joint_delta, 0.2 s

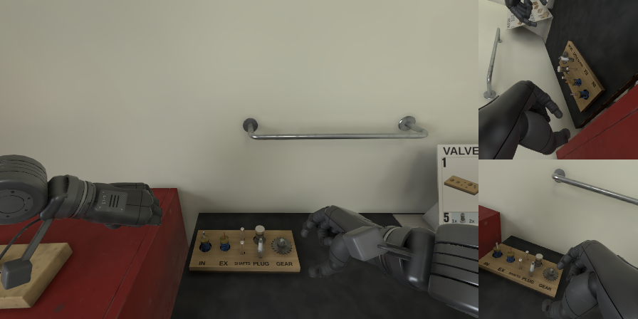R joints 83 49 -60 137 52 -76 83, 441 -64 172, 15 44 -88, 97 12 22, 35, tips 15 13 124, 15 82 125, 7 44 74, -10 40 66, -22 39 60. L joints 93 79 -68 125 93 -55 -43, 470 263 167, 56 12 -82, -21 98 0, 9, tips 15 -30 124, 15 -64 126, 7 -44 74, -10 -40 66, -21 -39 60. Torso joints 190. Base. Head 9 20. Camera 164 15 500, 87 14 -48, 15 -99 -2

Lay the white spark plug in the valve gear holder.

R529508504539506445506508t500493500i500506500m500500500r500501499l500500500 L500500500500500500500499t500500500i500500499m500500500r500500500l500500500
